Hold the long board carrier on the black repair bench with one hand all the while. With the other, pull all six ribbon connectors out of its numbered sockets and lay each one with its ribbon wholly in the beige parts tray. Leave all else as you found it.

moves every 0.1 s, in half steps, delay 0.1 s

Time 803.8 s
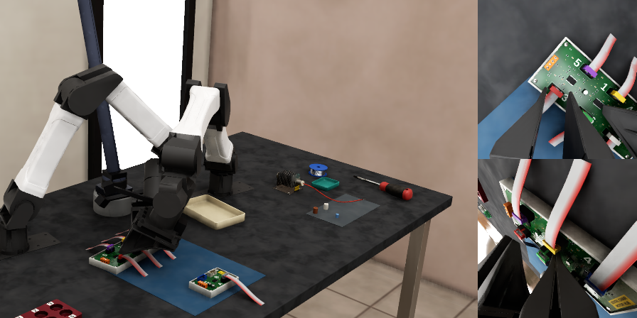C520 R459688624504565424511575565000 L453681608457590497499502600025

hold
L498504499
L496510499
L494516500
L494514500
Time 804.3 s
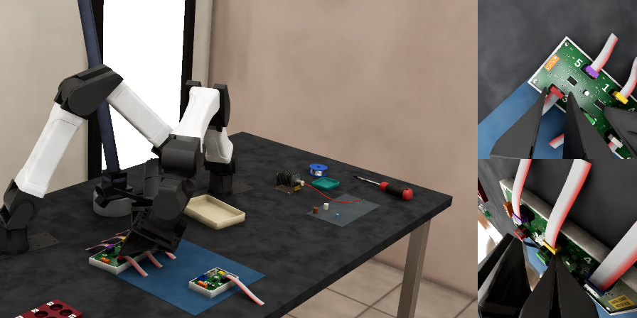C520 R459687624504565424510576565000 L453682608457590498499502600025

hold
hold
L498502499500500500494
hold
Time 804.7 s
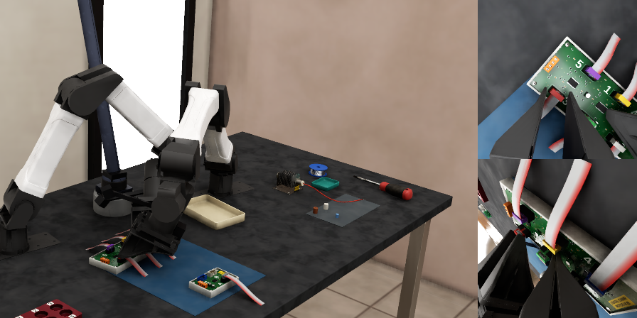C520 R459687624504565424510576565000 L452683608457590497499503600025

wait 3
L498506499
L498510499500500500495
hold
L498504499500500500495
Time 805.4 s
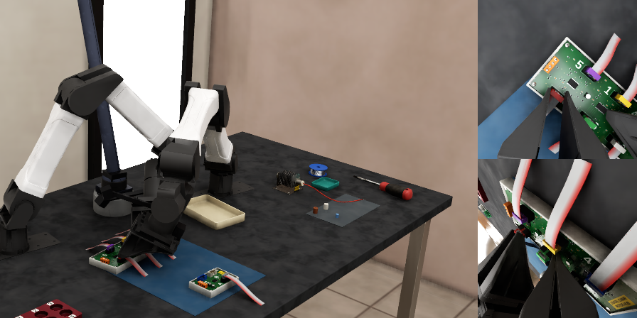C520 R459687624504565424510576565000 L452684608457590497499503600017

L495494496499500504500
L491484495498500506500
L489476495498500508500
L487468494497502510500
L485462496
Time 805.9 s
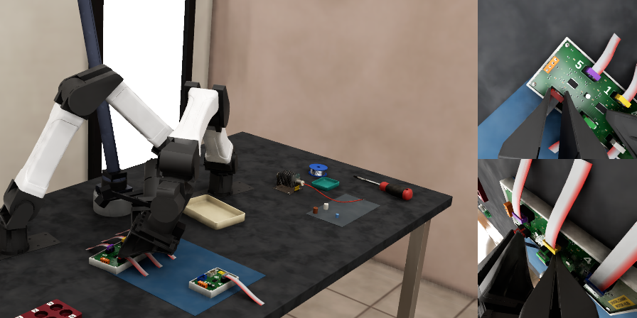C520 R459687624504565424510576565000 L452683608458591497499503600017

L486458498497502510500
L486464498
hold
hold
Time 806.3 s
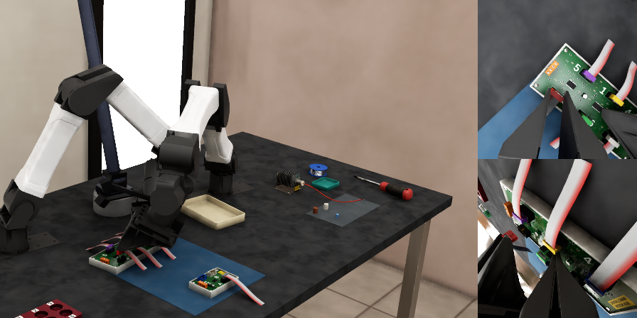C520 R459687624504565424510576565000 L452679608456590497500503600017

hold
L529484493499500502490
L563476490501500498500
L587476507502498499500
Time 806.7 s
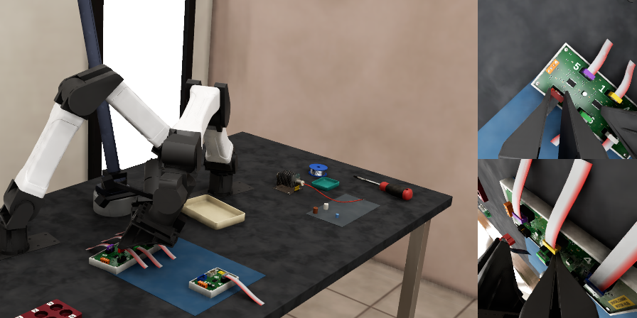C520 R459687624504565424510576565000 L455677607456590496499504600016

R537574556 L598482535
L597486564501498502500
L591488583500498506500
L587492592500496508500
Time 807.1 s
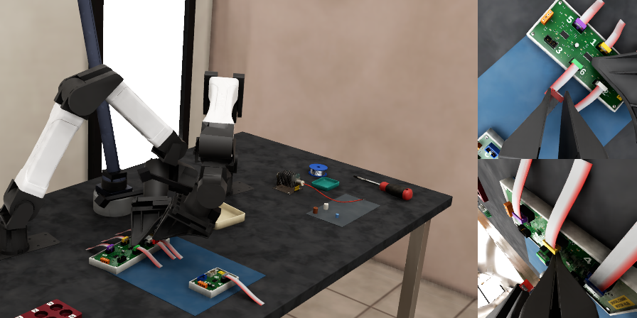C520 R459687624504565424510576565000 L473674614456590497498502600016

L584492596499496510500
L582492595499496510500
L582492595499498510500
L579494598
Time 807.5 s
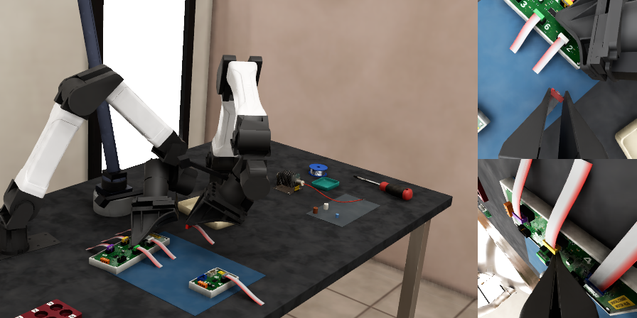C520 R459687624504565424510576565000 L489673632451587497495501600016

L571496605498502506500
L558498613499506504500
L544500620499510502500
L524504625499518498500
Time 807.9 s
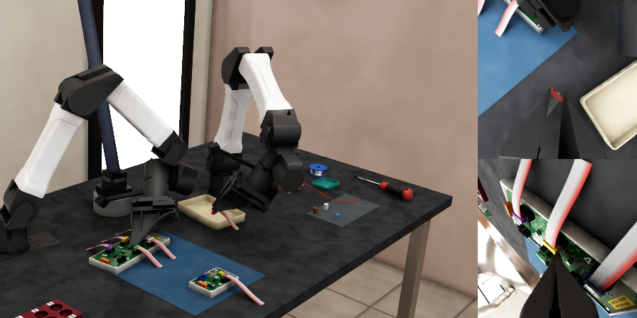C520 R459687624504565424510576565000 L502673652449586497497501600016

L500510627498524491500
L473516621497530487500
L452520613496534484500
L443520594496534484500
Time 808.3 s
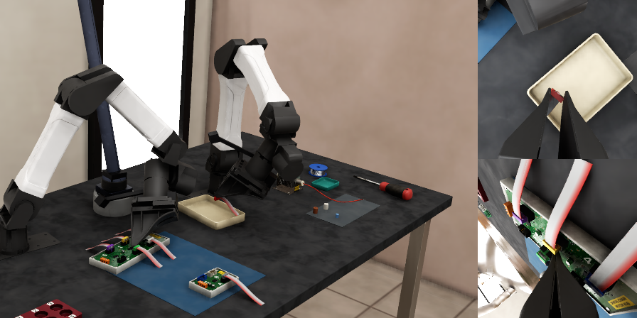C520 R459687624504565424510576565000 L501674675453588504513502599016

L449520571496530484500
L468514541
hold
L499504504499502498500
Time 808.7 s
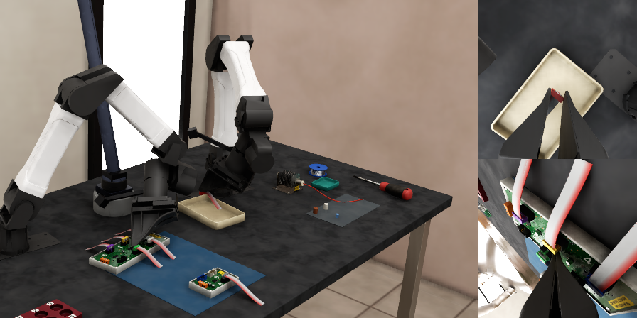C520 R459687624504565424510576565000 L492677687461592509529503596016

hold
L502506501
L501526504501502498500
L500548506
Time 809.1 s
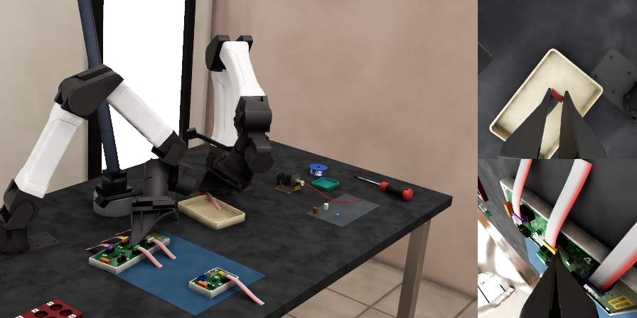C520 R459687624504565424510576565000 L492678687461592509529503596016

L502560509502502499500
L502558509
L500540506
L501520504
